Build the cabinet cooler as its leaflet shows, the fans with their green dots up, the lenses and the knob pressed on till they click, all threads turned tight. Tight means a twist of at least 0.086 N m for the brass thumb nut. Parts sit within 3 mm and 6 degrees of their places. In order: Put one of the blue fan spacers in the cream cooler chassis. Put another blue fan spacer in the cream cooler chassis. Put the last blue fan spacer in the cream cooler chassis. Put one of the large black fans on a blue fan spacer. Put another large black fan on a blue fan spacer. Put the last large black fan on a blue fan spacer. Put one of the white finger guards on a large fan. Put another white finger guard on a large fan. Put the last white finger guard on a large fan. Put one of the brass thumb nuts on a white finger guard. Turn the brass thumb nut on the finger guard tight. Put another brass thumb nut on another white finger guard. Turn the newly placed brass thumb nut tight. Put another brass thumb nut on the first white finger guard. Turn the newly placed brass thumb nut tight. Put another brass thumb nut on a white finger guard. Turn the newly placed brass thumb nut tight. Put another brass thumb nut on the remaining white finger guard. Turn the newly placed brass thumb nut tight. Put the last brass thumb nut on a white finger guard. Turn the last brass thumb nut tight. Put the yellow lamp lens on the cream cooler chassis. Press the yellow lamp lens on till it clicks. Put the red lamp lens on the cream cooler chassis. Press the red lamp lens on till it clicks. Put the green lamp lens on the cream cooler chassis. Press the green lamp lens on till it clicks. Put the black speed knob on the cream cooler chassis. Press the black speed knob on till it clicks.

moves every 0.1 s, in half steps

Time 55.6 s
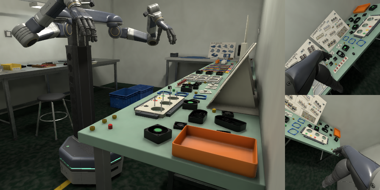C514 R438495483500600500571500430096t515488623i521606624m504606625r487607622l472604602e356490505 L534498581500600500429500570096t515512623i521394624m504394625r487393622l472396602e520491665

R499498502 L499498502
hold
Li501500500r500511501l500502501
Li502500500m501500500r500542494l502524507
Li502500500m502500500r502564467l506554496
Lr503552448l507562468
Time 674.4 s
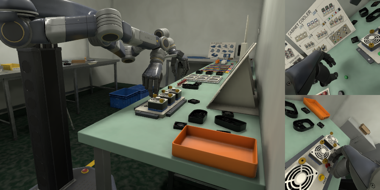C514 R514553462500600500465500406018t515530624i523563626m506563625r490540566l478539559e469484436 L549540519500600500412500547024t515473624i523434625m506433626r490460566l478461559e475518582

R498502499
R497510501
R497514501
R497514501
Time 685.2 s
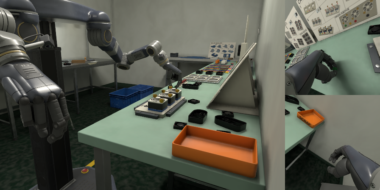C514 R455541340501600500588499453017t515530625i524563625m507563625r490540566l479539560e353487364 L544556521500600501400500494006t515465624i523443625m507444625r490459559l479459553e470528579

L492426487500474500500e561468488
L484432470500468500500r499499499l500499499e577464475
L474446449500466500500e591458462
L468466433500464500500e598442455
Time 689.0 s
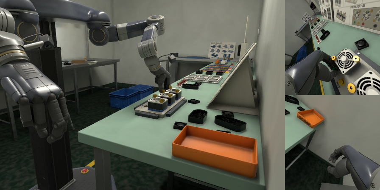C514 R455541340501600500588499453017t515530625i524563625m507563625r490540566l479539560e353487364 L525556482500600500441500419009t515467624i524442625m507444626r490458558l478458552e517477530

Lt500503500i500496500m500496500
Lt500503500i500496500m500496500
Lt500502500i500497500m500495500r500500502l500501501
Li500498500r500501504l500502503
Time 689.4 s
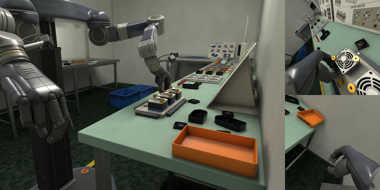C514 R455541340501600500588499453017t515530625i524563625m507563625r490540566l479539560e353487364 L525556482500600500441500419016t515469624i524438625m507438626r490458559l478459553e517477530

Ll500501503
Lr500500504l501501505
L499496502r500499503l501501504
L501484503r500500502
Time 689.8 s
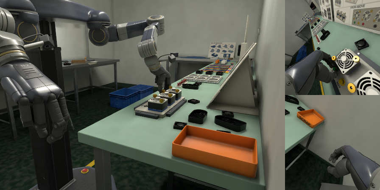C514 R455541340501600500588499453017t515530625i524563625m507563625r490540566l479539560e353487364 L525556482500600500441500419017t515470624i524437625m507437626r490458564l479461558e517477530

L501478503r500500502
L499484502l500500501
Lr500501501
Lr500501501
Lt500495500i500505500m500506500
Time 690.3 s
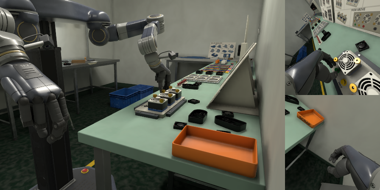C514 R455541340501600500588499453017t515530625i524563625m507563625r490540566l479539560e353487364 L525553482500600500441500419017t515470624i524437625m507437626r490459565l478461559e517475531

hold
L499500502i500505500m500506500
Lt500496500i500505500m500506500
Lt500496500i500505500m500506500
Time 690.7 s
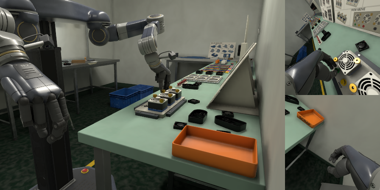C514 R455541340501600500588499453017t515530625i524563625m507563625r490540566l479539560e353487364 L525553482500600500441500419006t515464624i524443626m507444626r490460566l478461559e517475531

Lt500496500i500506500m500506499
Lt500496500i500505500
Lt500496500
L499502502t500498500
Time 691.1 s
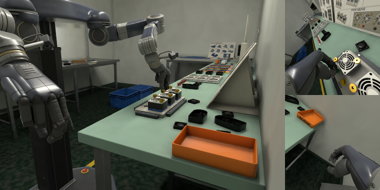C514 R455541340501600500588499453017t515530625i524563625m507563625r490540566l479539560e353487364 L525553482500600500441500419000t515460625i524449626m507449625r490460566l478461559e517475531

L499506502t501490497i498506498m499505498r500500499l501500499
L499510502t502480491i497510495m498509495r500500497l501500497
L499512502t503471486i496515493m498513493
L499514502499500502500t504470484i495516492m498515492r500500497
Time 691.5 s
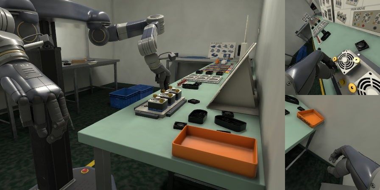C514 R454540340501600500588499453017t515530625i524563625m507563625r490540566l479539560e353487364 L525554482501600500441501419000t514457624i522450625m505452623r490460563l479461557e517476531

L499516504r500500497l501500498
L497520505l501499498
L498522506r500500497l501499498
L501522506i494514493m498511494r500499497l500500498
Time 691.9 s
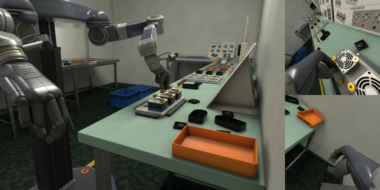C514 R454540339501600500588499453017t515530625i524563625m507563625r490540566l479539560e353487364 L525555482500600500441500419000t516456623i525452625m506455623r490460560l479460555e517477531

L501522506l500500498
Lr500499497l500500498
Li494513494l500499498
L500522507r500499498
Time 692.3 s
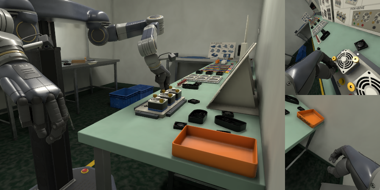C514 R454541339501600500588499453017t515530625i524563625m507563625r490540566l479539560e354487364 L525555481500600500441500419000t516456623i524451625m506455623r490459557l479460552e517477531

L500518507t503473486i495512494m499509494r500499499
L500504507t502484493i499506497m500502498r500500502l500500502e499496497
L497492508t501498499i502499499m500493501r500501504l501501505e497486501
L494492508t501513501i503491500m501482503r500501508l500501504
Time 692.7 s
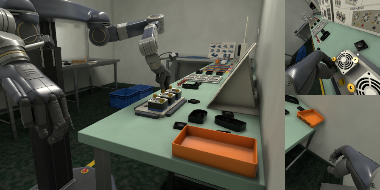C514 R455541339501600500588500453017t515530625i524563625m507563625r490540566l479539560e354487364 L525554482499600500441499419000t516457623i523449625m506453623r490459558l479460554e517475531

Lt499513501i501488500r500501506l501502504
Lm500487502r500500504l500502503
Lr500500502l501501503
Li500498500r500500502
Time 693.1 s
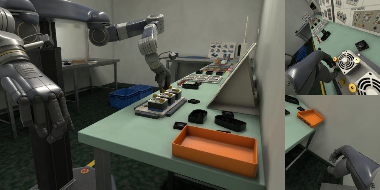C514 R455540340501600500588499453017t515530625i524563625m507563625r490540566l479539560e353487364 L525554482500600500441500419017t515469624i524437625m506436625r490460565l479462559e517475531

L499502502i500499500l500499501
L499508502l500499501
L499512502
L497514501
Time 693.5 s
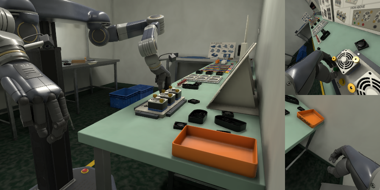C514 R455540340501600500588499453017t515530625i524563625m507563625r490540566l479539560e353487364 L525556482500600500441500419018t515470624i524437625m506436625r490460566l479461560e517476531

L497512501
L499508502
L499502502
hold
Lt500495500i500505500m500505500
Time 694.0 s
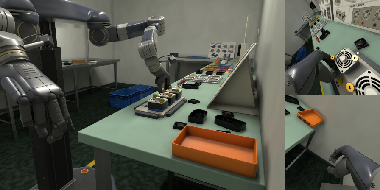C514 R455540340501600500588499453017t515530625i524563625m507563625r490540566l479539560e353487364 L525557482500600500441500419018t515470624i524437625m506436625r490460566l479461560e517477530

hold
Li500505500m500505500
Lt500496500i500506500m500505500
Lt500496500m500505500
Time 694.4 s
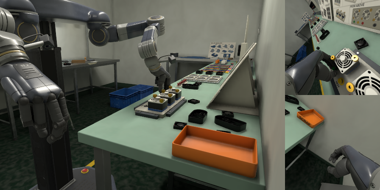C514 R455540340501600500588499453017t515530625i524563625m507563625r490540566l479539560e353487364 L525557482500600500441500419009t515465624i524442626m506441625r490460566l479461560e517477530

Lt500499500i500501500m500501500
Lt501495498i499502498m500502498r500500499l500500499
Lt501490496i499504497m500503497r500500497l500500497
Lt501489496i499505498m500505497l501500497
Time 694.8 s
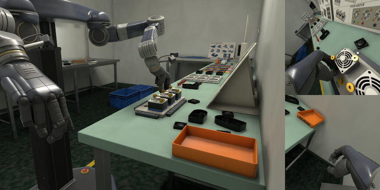C514 R455541340501600500588499453017t515530625i524563625m507563625r490540566l479539560e353487364 L525557482500600500441500419006t515464624i524443625m506442625r490460565l479461559e517477530

L499496502r500500497
L501492503i499505499r500500497l501499497
Li499506498
Lr500500497
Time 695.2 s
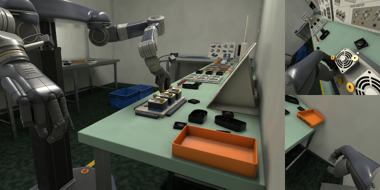C514 R455541340501600500588500453017t515530625i524563625m507563625r490540566l479539560e353487364 L525557482499600500441500419006t515464624i524443625m506442625r491460561l479460555e517477530

Lm500505498r500500497l500500498
hold
Lt500493498i499503499m500504499l500500499
Lt500498500i500501500m500501500r500500501l500500501
Lt500501500i500499500m500499500
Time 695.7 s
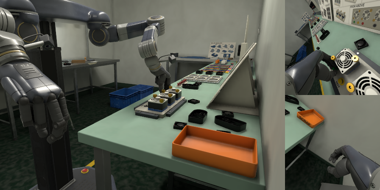C514 R455540340501600500588499453017t515530625i524563625m507563625r490540566l479539560e353487364 L525557482500600500441500419006t515464624i524444625m507442625r491460559l479460553e517477530

Lt500502500i500497500m500497500
Lt500503499i500496499m500496499
Li500496500
Lt500502500i500496500r500500501l501500501
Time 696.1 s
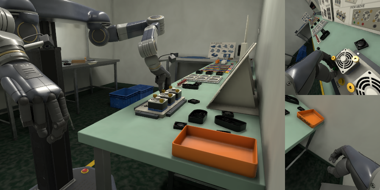C514 R455541340501600500588499453017t515530625i524563625m507563625r490540566l479539560e353487364 L525556482500600500441500419013t515467624i524440625m507439625r491460560l479460554e517477530

Lm500499500r500500502l501501502
L497492501l500501504
L497468501t500501500r499500502
L498452503i499500500m500499500r499500502e491464506
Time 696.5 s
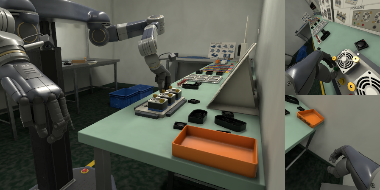C514 R455541340501600500588500453017t515530625i524563625m507563625r490540566l479539560e353487364 L525553482500600500441500419016t515469624i524437625m507438625r491460562l479461558e517475531

L498468503l500500502e496484507
Lr500500502e504524508
L501498503t500504500i500496500m500496500r500500502e506536509
L502480504500508500500t500506500i500494500m500494500r500500502e500512514
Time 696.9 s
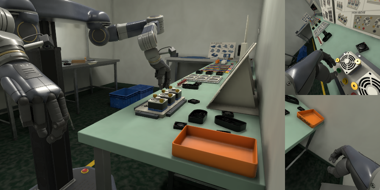C514 R455541340501600500588499453017t515530625i524563625m507563625r490540566l479539560e353487364 L525549482500600500441500419018t515470624i523437625m507436625r490460565l478461559e517477533

L502460508500518500500e491480523
L505462532500524500500e482476551
L513476559500528500500e474502591
L520492581498532499500e460524616
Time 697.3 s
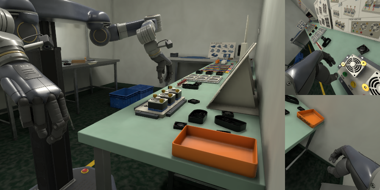C514 R455541339501600500588499453017t515530625i524563625m507563625r490540566l479539560e353487364 L526542486500600500430500429029t515475624i523431625m507431625r490460566l478461560e513475545

R501496503499500502500 L523504591498536499500e442528625
L522508592500538500500e422512626
R499500502 L522508592500538500500e403494615
L521508594501538498500e388494605
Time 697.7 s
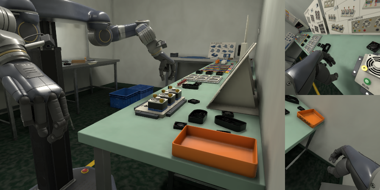C514 R455540340500600500588500453017t515530625i524563625m507563625r490540566l479539560e354487364 L532543508499600500411499454029t515475624i523431625m507431625r490460566l478461560e496477572

L521508594501538498500e379494589
R499498502 L522510592500538500500e376486573
L522510592500536500500e380488556
L519516583498534499500e400500536
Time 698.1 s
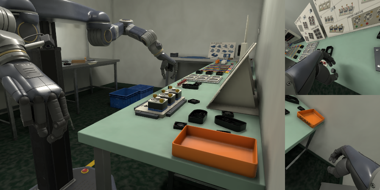C514 R455540340500600500588500453017t515530625i524563625m507563625r490540566l479539560e354487364 L537545529500600500402500481029t515475624i523431625m507431625r490460566l478461560e469475589

L516522569498528499500
L511518541500518500500
L504510515500508500500
L499504502
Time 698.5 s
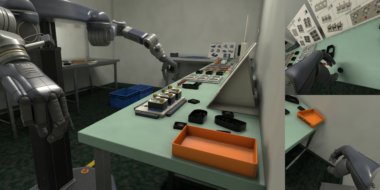C514 R455540340500600500588500453017t515530625i524563625m507563625r490540566l479539560e354487364 L539549538499600500400499496029t515475624i523431625m507431625r490460566l478461560e460476592

L497502501
hold
hold
hold
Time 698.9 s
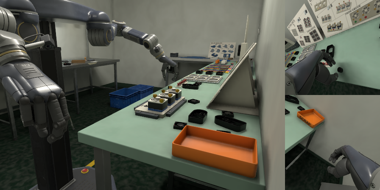C514 R455540340500600500588500453017t515530625i524563625m507563625r490540566l479539560e354487364 L539550538500600500400500496029t515475624i523431625m507431625r490460566l478461560e459477592

L499518497501502498500
L502536494
L502542497
L501538498
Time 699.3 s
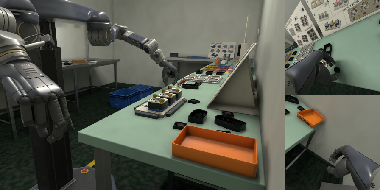C514 R455540340500600500588500453017t515530625i524563625m507563625r490540566l479539560e354487364 L540557537500600500400500497029t515475624i523431625m507431625r490460566l478461560e461482592

L498528499
L497516501
L497508501
L499502502
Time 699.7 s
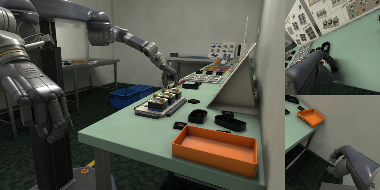C514 R455540340500600500588500453017t515530625i524563625m507563625r490540566l479539560e354487364 L540561537500600500400500497029t515475624i523431625m507431625r490460566l478461560e462486592

hold
Lt500496500i500503500m500503500
Li500504500m500504500
Lt500496500i500504500m500504500
Lt500496500i500504500m500504500
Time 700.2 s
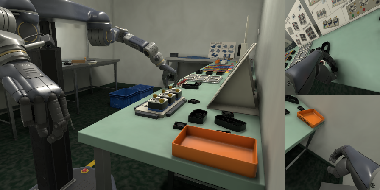C514 R455540340500600500588500453017t515530625i524563625m507563625r490540566l479539560e354487364 L540561537500600500400500497022t515471624i523435625m507434625r490460566l478461560e462486592

Li500504500m500504500
Lt500497500i500504500m500504500
Lt500502500i501500500m500505500
Lt500497499i500501499m500501499
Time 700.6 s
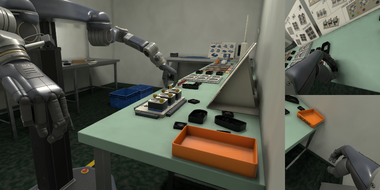C514 R455540340500600500588500453017t515530625i524563625m507563625r490540566l479539560e354487364 L540561537500600500400500497018t515470624i524438625m507438625r490460566l478461560e462486592

Lt501492498i499502499m499502499r500499498l501500498
Lm499500499r500500497
Lt500495499l501500497
Lt500495499i500503499m500502499r500500497
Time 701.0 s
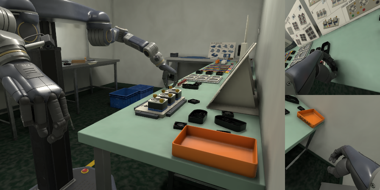C514 R455540340500600500588500453017t515530625i524563625m507563625r490540566l479539560e354487364 L540561537500600500400500497016t515469624i523437625m506437625r490460563l479461557e462486592

Lr500500497l500500497
Li500504499m500503499
Lt500494498r500500497l500499498
L499494502l501499498
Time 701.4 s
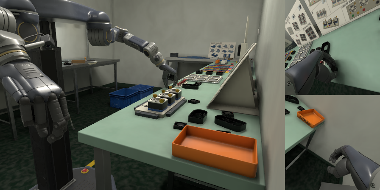C514 R455540340500600500588500453017t515530625i524563625m507563625r490540566l479539560e354487364 L540560537500600500400500497016t515469624i524438625m506438625r490460560l479460554e462486592

L497472501r500499498e499472497
L497448498500496500500i499504499m500503499r500499498l500499498e497456498
L493440486500490500500t500493499e507460493
L487444469500486500500r500499498e517468492
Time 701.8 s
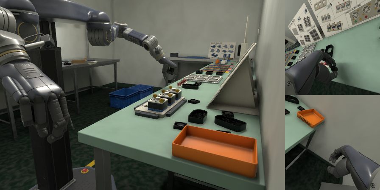C514 R455540340500600500588500453017t515530625i524563625m507563625r490540566l479539560e354487364 L539550535500600500400500492016t515469624i524438625m506438625r490459558l479459552e462479592

L476458443500482500500l500499499e545476484
L467472417500478500500t500492498m500504499r500499499l500499499e580488472
L463482405500478500500i499505499r499499499e604494454
L461490401500478500500t500491498e618498437
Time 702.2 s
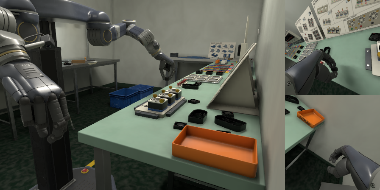C514 R455541340500600500588500453017t515530625i524563625m507563625r490540566l479539560e354487364 L532544517501600500403501476015t515468624i523438625m506438625r490458556l478458551e478476585

L460492403500476500500r499498499e623502419
L460494403499476502500t500491497m500505498e620502395
L460494403499476502500e610508377
L461494401500476500500e597506368
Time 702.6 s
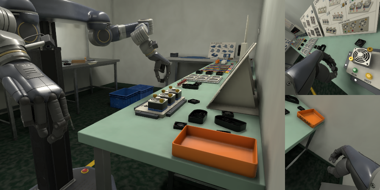C514 R455540340500600500588500453017t515530625i524563625m507563625r490540566l479539560e354487364 L523543495500600500409500458015t515468624i523438625m506438625r489457556l478458551e504477563

L461494401500478500500e574480355
L460494403500478500500e547452348
L460492403500478500500e525446350
L460492403499478502500e510470357
